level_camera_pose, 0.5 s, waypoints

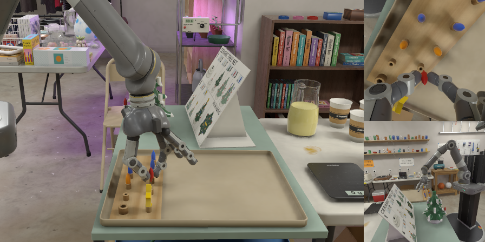R -70 483 910, 10 99 -4, 81 -6 58, 8, tips 0 -17 176, 30 112 167, 0 14 178, -30 112 167. Base. Camera 555, 1 36 93, 100 -2 0
R483621478510599496581494558008t500500500i500500500m500500500r500500500 B500500500

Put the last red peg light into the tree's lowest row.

R488611503509599493593494536000t500507497i500486509m500489496r500486508
